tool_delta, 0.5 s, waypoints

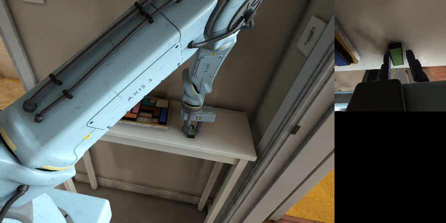R 113 481 493, 0 100 0, 100 0 -2, 32. Camera 1351, 6 64 77, 100 -9 0

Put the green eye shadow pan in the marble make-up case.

R500500500500501500488
